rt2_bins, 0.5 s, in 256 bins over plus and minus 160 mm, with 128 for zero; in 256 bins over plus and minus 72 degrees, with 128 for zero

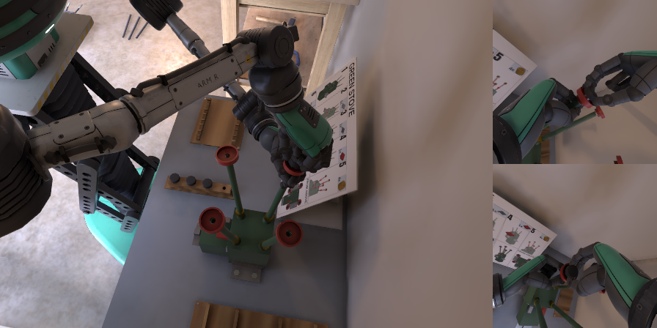R 559 -145 398, -14 -14 -98, 98 -19 -11, 21, tips 15 32 123, 24 69 126, 6 68 125, -10 40 64, -21 39 58. L 554 -167 344, 0 -99 13, -99 2 14, 0, tips 17 -46 121, 24 -52 126, 5 -42 121, -10 -43 56, -22 -42 51. Base. Camera 511 -445 883, -7 49 -87, 99 17 2

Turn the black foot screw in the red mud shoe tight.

0 128 130 127 123 120 85 241 130 138 122 127 120 124 128 121 125 128 128 125 128 129 126 128 118 128 129 128 128 255 128 128 128 128 128 128 128 128 128 128 128 128 128 128 128 128 128 128
